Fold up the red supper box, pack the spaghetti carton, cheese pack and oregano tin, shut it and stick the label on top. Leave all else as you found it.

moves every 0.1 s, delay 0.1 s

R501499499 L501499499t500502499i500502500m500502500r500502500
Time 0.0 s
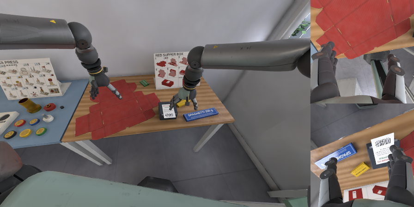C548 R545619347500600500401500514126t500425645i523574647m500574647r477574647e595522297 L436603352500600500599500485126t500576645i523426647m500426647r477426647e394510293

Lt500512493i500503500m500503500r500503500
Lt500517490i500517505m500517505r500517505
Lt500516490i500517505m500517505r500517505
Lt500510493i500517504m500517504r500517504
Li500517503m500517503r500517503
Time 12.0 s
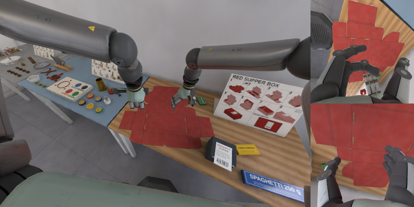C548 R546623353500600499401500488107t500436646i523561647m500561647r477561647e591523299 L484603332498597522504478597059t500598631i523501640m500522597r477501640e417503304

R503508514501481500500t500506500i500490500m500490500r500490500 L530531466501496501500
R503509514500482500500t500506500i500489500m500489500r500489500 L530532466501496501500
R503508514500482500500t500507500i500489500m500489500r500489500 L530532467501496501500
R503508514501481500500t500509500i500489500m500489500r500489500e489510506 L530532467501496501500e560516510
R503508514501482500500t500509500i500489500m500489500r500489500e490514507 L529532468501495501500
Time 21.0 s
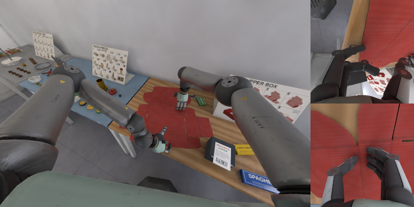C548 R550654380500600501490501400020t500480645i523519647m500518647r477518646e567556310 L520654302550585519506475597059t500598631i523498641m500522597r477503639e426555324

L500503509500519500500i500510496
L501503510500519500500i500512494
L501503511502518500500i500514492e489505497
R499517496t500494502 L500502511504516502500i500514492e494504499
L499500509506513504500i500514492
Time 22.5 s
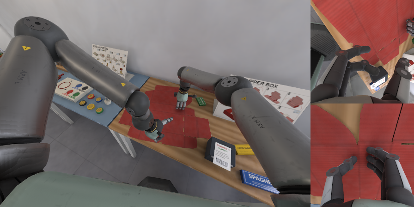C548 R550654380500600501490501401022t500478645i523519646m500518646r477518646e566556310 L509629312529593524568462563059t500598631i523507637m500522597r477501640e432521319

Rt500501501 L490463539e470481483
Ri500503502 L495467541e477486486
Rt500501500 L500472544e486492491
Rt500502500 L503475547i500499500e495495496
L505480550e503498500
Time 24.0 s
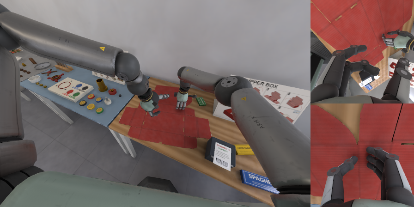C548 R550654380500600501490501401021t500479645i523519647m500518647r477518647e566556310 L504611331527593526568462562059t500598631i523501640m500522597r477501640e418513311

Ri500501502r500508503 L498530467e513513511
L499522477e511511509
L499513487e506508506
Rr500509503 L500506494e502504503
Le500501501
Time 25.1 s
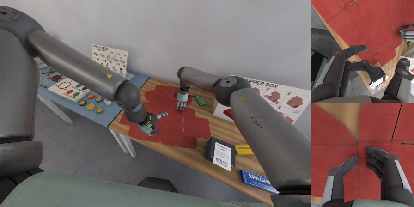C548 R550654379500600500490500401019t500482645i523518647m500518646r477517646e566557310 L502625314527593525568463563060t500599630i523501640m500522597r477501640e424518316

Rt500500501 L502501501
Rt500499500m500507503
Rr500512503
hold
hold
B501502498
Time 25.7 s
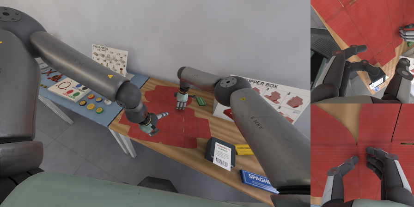C548 R550654379500600500490500401019t500481645i523517647m500518646r477517646e566557310 L503625315527593525568463563060t500599630i523501640m500522597r477501640e424519316

R499517494500498500500i500504502r500512503 B501505495
R499517494500497500500t500499501r500512503 B502508493
R499517493499497500500m500508503 B503510491
R498517493499497500500t500499501i500505502 B504512489
R498517493500497500500r500512504 B504513487
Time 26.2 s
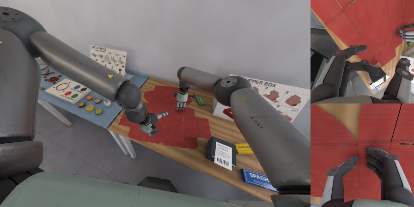C548 R549654379500600500492500400019t500481645i523517647m500518646r477518646e566556310 L503625315527593525568463563060t500599630i523501640m500522597r477501640e425519316

R498517493500497500500t500498501m500508503 B504514487
R499517493499497500500 B504513488
R499517493499497500500 B504512489
R499517493499497500500t500497501i500505502 B503511490
R499517493m500508503 B502509492
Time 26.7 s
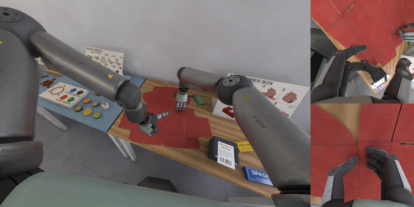C548 R549654378499600500497500400019t500482645i523518647m500518647r477518647e568556310 L503625315527593525568463563060t500599630i523501640m500522597r477501640e425519316

R499517493500498499500r500512503 B502506494
B501503496
Rt500496501
Ri500506502
hold
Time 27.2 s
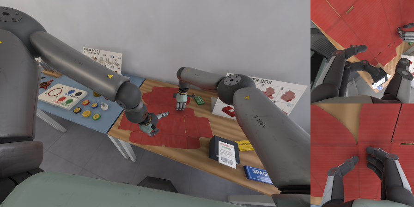C548 R548654378500600500499500400019t500481645i523517647m500518646r477518646e568555310 L503625315527593525568463563060t500599630i523501640m500522597r477501640e425519316

hold
Rt500496501m500509503r500512504 L504502499500497500500
L508504498500494501500
L515508496499489502500
Ri500507502 L520511493499485502500
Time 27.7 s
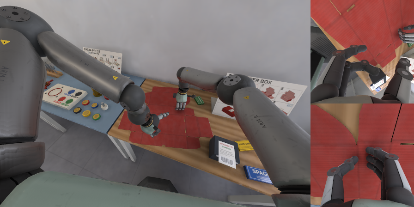C548 R548654378500600500499500400019t500481644i523517646m500518646r477518646e568555310 L505627314525593527565463567060t500599630i523501640m500522597r477501640e429518317

Rt500496502 L521513490499483502500
L520513488499482502500
Rm500510503 L517514486499481502500
Rt500495502 L514516484499481502500e549509497
Ri500508502 L511517482498482502500e544511495
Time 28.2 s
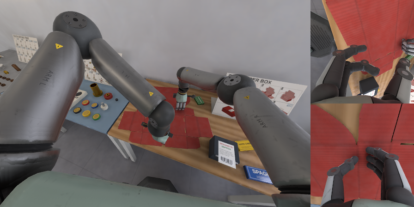C548 R548654378500600501499501400019t500481645i523517646m500518646r477518646e568555310 L514634308511595531540468586060t500599630i523501640m500522597r477501640e457521320

L508517482498482502500e540512493
L505518483499481502500e535516494
L504519484499481502500e531519495
L503522487498482502500
L502523492499482502500
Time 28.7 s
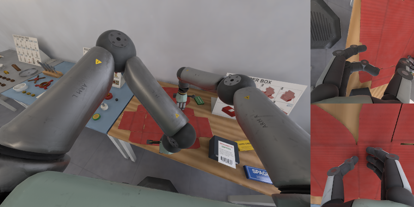C548 R548655378499600501499501400019t500481645i523518646m500518646r477518646e568555310 L517644299497596529508471595060t500599630i523501640m500522597r477501640e478529317

L502521495499484502500
Rr500513504 L502517497499488502500
L500511499499493501500
Rt500494501 L500505500500497500500
hold
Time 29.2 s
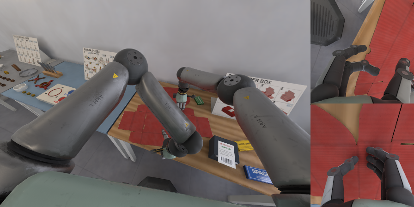C548 R548655378499600501499501400019t500481645i523518646m500518646r477518646e567555310 L518654296487596526487473595060t500599630i523501640m500522597r477501640e486539315

Rt500494502m500511504
Ri500507503
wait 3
Rr500513504 L500500500
Rt500496501 L499500500
hold
hold
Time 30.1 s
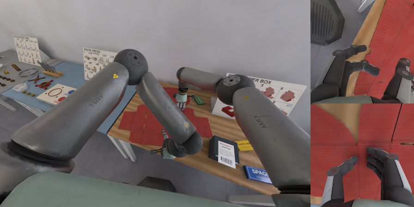C548 R548655378500600500499500400020t500480645i523518647m500518647r477518647e567555310 L517654296487596526487472595060t500599630i523501640m500522597r477501640e486539315

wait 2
L500501500
Rm500512503 L500503500
Rt500497501 L501505500
L501505500
L500505500
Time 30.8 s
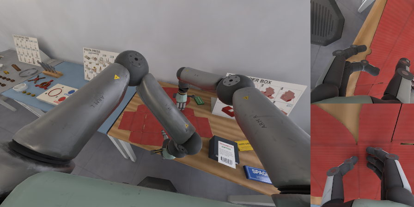C548 R548655378500600500499500400020t500480645i523518647m500518647r477518647e567555310 L518655296487596526487472595060t500599630i523501640m500522597r477501640e486540315

L500506501500499500500
L500506501
L500505500
Rt500498501 L500500500
Lr500497501
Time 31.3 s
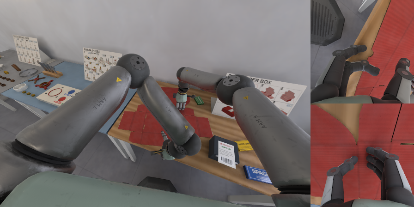C548 R548655378500600500499500400020t500480645i523518647m500518647r477518647e567555310 L517658296487596526486472595060t500599630i523501640m500522597r477503639e487542316

Lr500497501
Lr500499500
Rm500512503 Lr500499501
hold
Lr500500502
hold
Rt500498501i500506502
L500501501r500499501
L500501503r500498500
L501501506r500497499
L501501508r500496499
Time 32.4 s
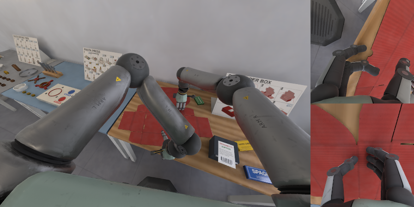C548 R548655378500600500499500400020t500480645i523518647m500518647r477518647e567555310 L517657297487596526486472595060t500599630i523501640m500522597r477502641e486542316

L501500507
L500499505500500499500
Rt500499501m500512503 L500498503500500495500r500500501
L500498502501500491500r500505501
L500498502502500487500r500507500
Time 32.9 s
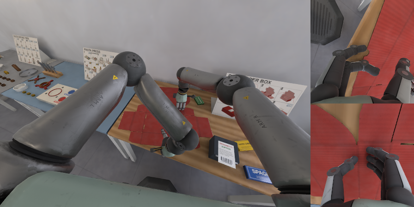C548 R548655378500600501499501400020t500480645i523518647m500518647r477518647e567555310 L517657299490596526485473595060t500599630i523501640m500522597r477496641e483541317

Rm500512503 L499499502503500484500r500508500
L499499503504500482500r500511496
L500498503503500481500r500514492
L501497504503500481500r500515492
Ri500505502 L501498505503500482500r500514492
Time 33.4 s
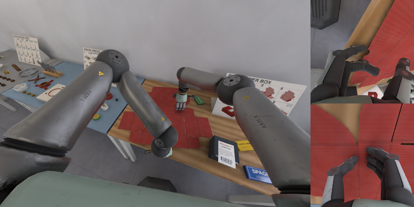C548 R548655378500600501499501400020t500480645i523519647m500518647r477518647e567555310 L518656299519593530478474594060t500599630i523501640m500522597r477496645e468542323

L501498505503499486500r500514492e465510506
L501498506503498490500r500514492
Rr500512504 L502499506502499494500
hold
Lr500514492
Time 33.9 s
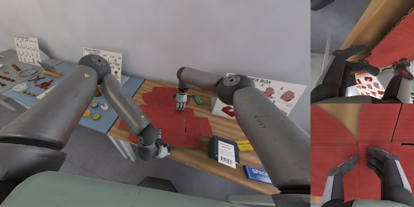C548 R548655378500600501499501400020t500480645i523518647m500518647r477518647e568555310 L518654300540585534473476593060t500599630i523501640m500522597r477497643e452547326

L502501506500498500500
Rt500498500
Lr500514492
Ri500505502 L502500506501499499500
Ri500505502 L502500506501499496500e481509501
L502500505501498493500r500514492e462523500
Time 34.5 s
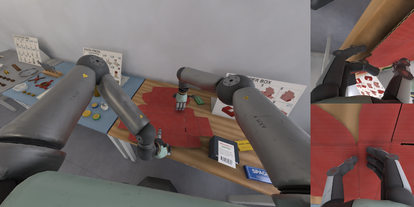C548 R548655378500600501499501400021t500480645i523518647m500518647r477518647e567555310 L518654300541585534473476593060t500599630i523501640m500522597r477497643e451547326

R501517494 L502500504501498489500r500514492e444532496
Rt500499501 L501500505502500488500r500514491e436534490
Rm500511503 L499501502502503488500r500504497e438533485
Rt500499501r500513504 L499499503502506490500i500499501r500494503e448525483
L500499505502512494500i500498502r500491505e459514484
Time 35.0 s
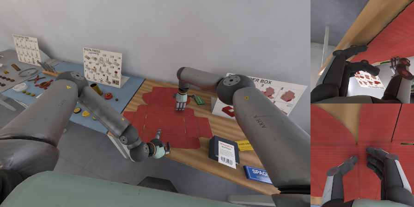C548 R548655378500600500499500400021t500480645i523518647m500519647r477518647e568555310 L519654300556575535470479593060t500599630i523502639m500522597r477511634e424562322

Rm500510503 L501500505501517497500i500498502r500493504e467502487
L500500505500519499500i500498502r500496503e471499487
L499500505500519500500e474500487
L499501505500519500500e479501489
Rt500499500 L500502505500519500500i500501499e484503491
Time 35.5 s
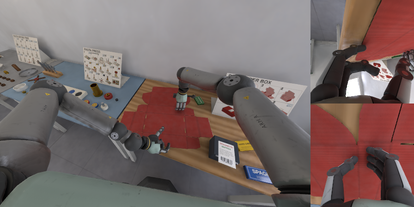C548 R548655378500600500499500400021t500480645i523518647m500519647r477518647e568555310 L518653302568571518497478598060t500599630i523499642m500522597r477501640e406565315

Rm500509503 L501502505500519500500i500504497e492501495
L501502507500519500500i500507496
L501502508500519501500i500511494
Ri500505502 L501502508501518502500i500513493
Rt500500501 L501502508504514504500i500513493
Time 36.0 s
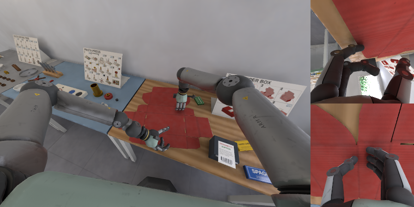C548 R548655378500600500499500400021t500480645i523518647m500518647r477518647e567556310 L518653303570571492531479593060t500599630i523496642m500522597r477501641e403563314

L500501507507510506500
L500499506511507510500
L500497504514504512500i500514492
R501517493499499500500t500501500m500509503 L501495501515503512500
L501494500515502512500
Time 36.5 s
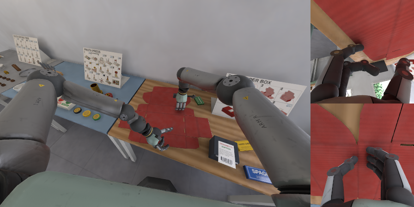C548 R548655378500600501498501400021t500480645i523518647m500519647r477518647e568556310 L517653303558581491551474582060t500599630i523495643m500522597r477501641e412555319

L501495501512501510500i500514492e532479510
L501497502509501507500e525486507
Rm500508503r500514504 Li500513492
hold
L501500504i500513493
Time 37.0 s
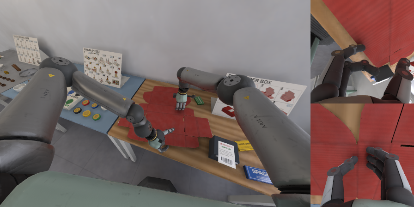C548 R548655378499600501498501400021t500480645i523518647m500519647r477517647e568555310 L517651302545589504557468576060t500599630i523498641m500522597r477501641e424548323

Li500512494
Rr500515504 L501500504502499501500
L502502503502499502500i500511495
L503505502503498504500i500512494
Rr500515503 L503508501504497507500
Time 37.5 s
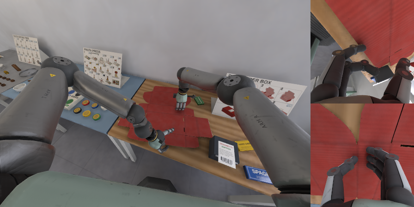C548 R548655378500600501498501400021t500480645i523518647m500518647r477517647e568555310 L517651302544590505557468576060t500599630i523500641m500522597r477501641e426548324

L503509499505495508500i500512493
L504507495506493508500
L504503491505490508500i500508494
Ri500504501 L503498487504487507500i500502497e555492499
L502496488504485506500i500494503e554490495
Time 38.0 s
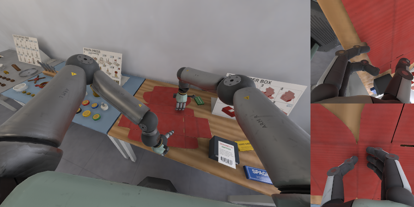C548 R548655378500600501498501400021t500480645i523518647m500518647r477519647e568555310 L517655299530594516552470580060t500599630i523510635m500522597r477501641e446547326

L502498494502484506500i500492505
Rt500501499 L502500498501482506500i500493505
L502500500501482505500
Rm500507503 L502500501500482505500
Ri500504502r500513504 L502500501500482505500
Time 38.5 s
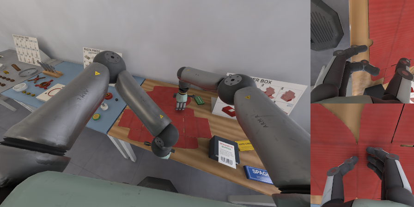C548 R548654378499600501499500400020t500480645i523518646m500518646r477519646e568555310 L517654296513596526528472592060t500599630i523502640m500522597r477501641e468543323

Rt500501500 L502500501500482505500e523497492
Rr500513504 L502501501500482505500e526489489
Rr500513504 L502501501500483505500
L502500501500485505500
Rm500509503 L502500501500488504500
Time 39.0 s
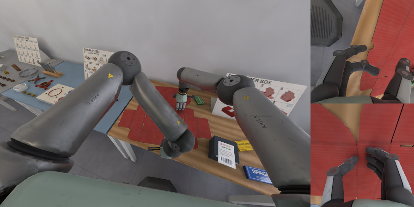C548 R548655378499600500499500400019t500480644i523517646m500517646r477518646e567555310 L517655297494596527498473596060t500599630i523501640m500522597r477501641e481542318

Rt500501501m500509504 L500501501500492502500
L500501500
hold
Ri500505502
Rr500512504
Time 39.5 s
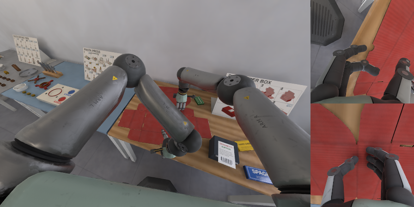C548 R548655378499600501499501400019t500481645i523518647m500518647r477519647e568555310 L518655297487596526487473595060t500599630i523501640m500522597r477501641e484543317

Rm500509503
R501516494t500499500
R501513494i500505502 L501500500
R501507493 L502501500
R500500492 L503501500500501501500
R496494488500501499500r500511503 L504501499e504498498
R487493479500503499500i500499500r500507502 L504501499500502500500
R479494470500505500500i500497498m500496498r500499499 L504502499
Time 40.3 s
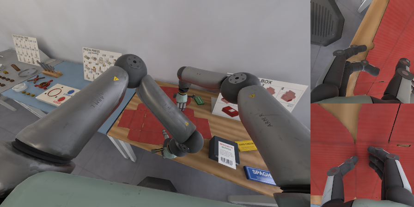C548 R547653374500600499498499400027t500481645i523522648m500525649r477527650e570552308 L518655296487596525488473596060t500599630i523501640m500522597r477501641e485542315

R473498463500506500500i500496498m500493497r500491497 L503502499500502499500
R472502462500506500500m500493498r500490497 L503502499
R477503469500505500500m500496499 L502501499500501500500
R485502479500504500500 L501501499
R492501489
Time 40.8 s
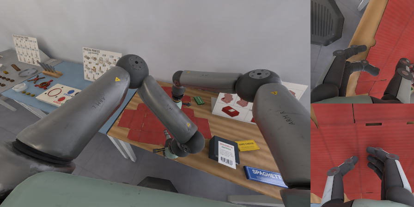C548 R535653357500600500488500401021t500480645i523519647m500519647r477520647e580550307 L521656297488596526491473596060t500599630i523501640m500522597r477501641e486543315

hold
hold
hold
hold
hold
R499500499 L499499498
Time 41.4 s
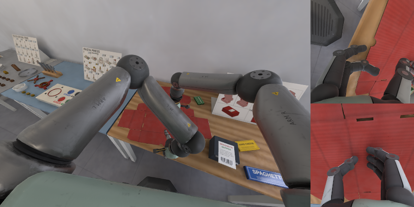C548 R533653355500600500487500401020t500480645i523518647m500519647r477519647e580550307 L521656296488596526491473596060t500599630i523501640m500522597r477501641e486543315

R499501499
hold
L499500499
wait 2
R500501500
R500503500 L499501499
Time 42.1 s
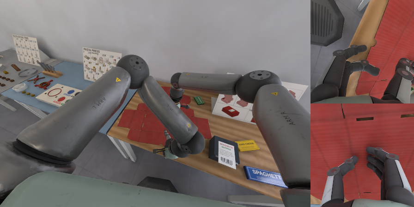C548 R533654355500600500487500401020t500480645i523518647m500519647r477519647e580551307 L520656296488596526491473596060t500599630i523501640m500522597r477501641e486543315

R499506500 L500502499
R499509501 L500503499
R499511502r500499500 L500503501
R499513502m500499500 L500502503
L500501506
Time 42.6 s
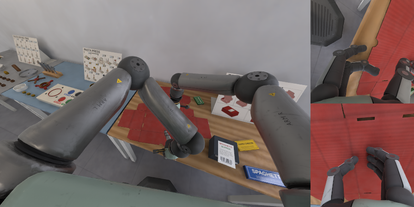C548 R533655356500600500487500401021t500481645i523519646m500519647r477519647e579552309 L521657297488596526491473596060t500599630i523501640m500522597r477501640e486544316

R499513501m500498500 L500501508r500499500
Rt500498501m500497500r500497500 L500500508500500499500r500497500
Ri500498500 L499498505500500498500r500496501
Rm500496500r500496500 L499497503501500495500r500497502
Rt500497501 L499496502502500491500
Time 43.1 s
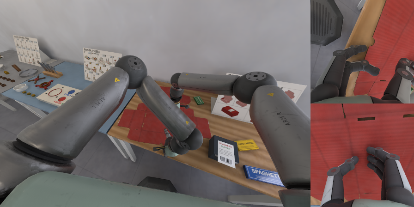C548 R533655357500600499487499401021t500482644i523519646m500520646r477520646e579552309 L521657300490596526491473596060t500599630i523501640m500522597r477499640e484544317

L497494501503500487500r500503500
Rm500495500r500495500 L497494502504501483500r500507497
Rt500496502i500497501 L497495503504502482500r500512494
Rr500495500 L497495504504504483500r500514492
L498494505503506484500r500514492
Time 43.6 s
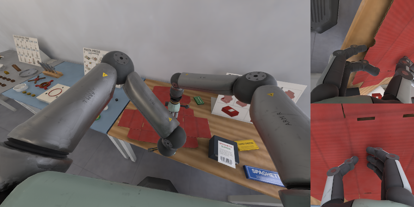C548 R533655357500600499487499401020t500481644i523518646m500518646r477518646e579552309 L521655301514594532485470594060t500599630i523501640m500522597r477498643e472543322

L498494506502508485500r500513492e446504510
L498494508502511487500e440505508
R500514499i500501501m500499501r500499501 L498495509502514490500r500510493e432512504
R500514499500500500500m500500501 L499496508502517494500r500508494e434517499
Ri500502501r500500501 L499498508501518498500r500506495e449512496
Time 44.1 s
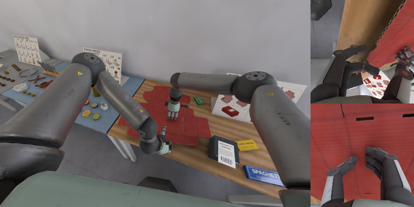C548 R533654357500600500486500401019t500479645i523516646m500515646r477516646e579552309 L521652303542586530495469595060t500599630i523501640m500522597r477501641e444547326

Rt500499501m500501501r500501501 L501498507501519500500r500504495e460511495
R501514498i500503501m500502501 L502498506501519501500r500504496e470509494
Rm500502501r500502501 L501499505501518502500r500506495e483500496
Ri500503501m500502501 L502499503502518503500i500505497r500499501
Rm500502501r500502501 L503500500504517505500i500510494r500497503
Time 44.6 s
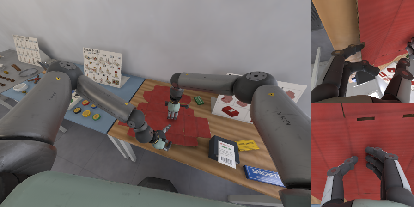C548 R533655357500600500486500401018t500480645i523517646m500516646r477516646e579552309 L521652305550585516527467591060t500599630i523496643m500522597r477505637e426551324

L504501498506516507500i500514492r500496503
Ri500503501m500503501r500502501 L504501498507515508500i500514492
Rr500503501 L504500498506513507500i500514492
Ri500504502r500503502 L503500498504508504500i500513492r500499501
Rm500504502 L503499500502504502500i500512492
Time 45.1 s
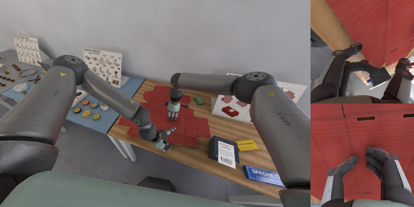C548 R533655357500600500486500401018t500480645i523517646m500516646r477516646e579552309 L521653304543589511555464576060t500599630i523501640m500522597r477501640e434547325

Rr500504502 L502499500501502501500i500511493
L502498501i500509495
Rm500505502 Li500506496
Ri500505502r500505502 Li500504498
Li500502499
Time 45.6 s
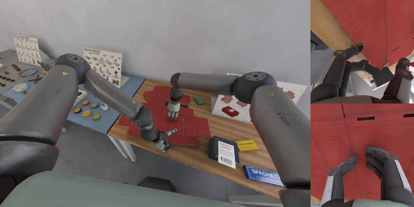C548 R533655357500600500486500401018t500481645i523517646m500517646r477517646e579552309 L521653303542590511558464573060t500599630i523503639m500522597r477500640e435546325

Rm500506502 L502499501501501501500i500501500
Rr500505502 L502501500502502503500i500501499
Rt500497501 L500504500505504505500
Ri500505502r500505502 L497506499507505507500i500505496
Rt500496501 L488506500507504507500i500508494e515493500
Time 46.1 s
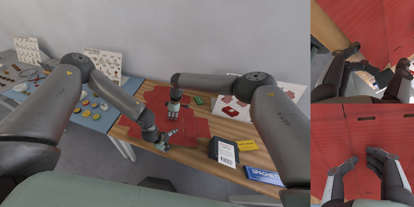C548 R533655358500600500486500401018t500481645i523518646m500517646r477517646e579552308 L521655303538591514562463569060t500599630i523498642m500522597r477500640e439546325

L477505502506504506500i500509494
Rt500496502 L468502503505503505500i500509494e478504499
R500512496m500506503r500506503 L463500504504502504500i500507496e461512497
R501506496t500495502i500505503 L463500505504501503500i500505498e454517494
R501498497 L465500504504501503500i500502500e457515492
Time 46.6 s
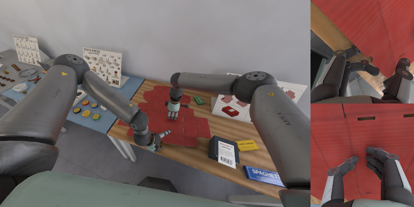C548 R533654357500600500486500401018t500481645i523518646m500517647r477517646e579552308 L506656305531593521570463562060t500599630i523504638m500522597r477500640e434546325

R506492504t500496501 L476499502i500498501e468510493
R514489514t500501500m500504501r500504501 L488498499501501501500i500495502e481506495
R522490527t500503499i500498499m500498499r500499499 Li500492503e492504498
R528496537i500496498m500496498r500496498 L500499498i500491503
R527502538i500496498m500496498r500496498 L501499499i500495502
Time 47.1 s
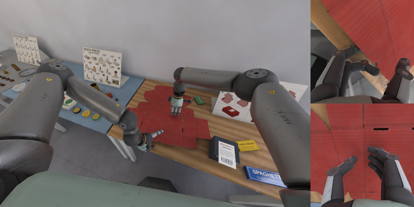C548 R539651366500600499486499401025t500479646i523521649m500522648r477522648e578550308 L497656305529593524571463559060t500599630i523499641m500522597r477500640e419552321

R523507531 L500498499i500501500
R515510520 L500495499i500505498
R507514508 L500493499i500509496
R502513501 L501485500i500511494
R501513498m500499500 L502476502i500512494
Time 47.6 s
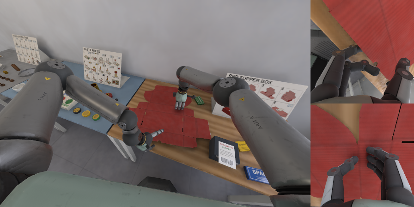C548 R548655378499600499486499401020t500481645i523519647m500519647r477519647e565557309 L497654305529593524571462559060t500599630i523500641m500522597r477500640e419550321

R501514498r500499500 L503466508500500501500
L503459514i500504498
Ri500499500 L504455520i500498501
Rt500499500 L505453525i500492503e488462487
Rm500498500 L506453531i500489504e488464485
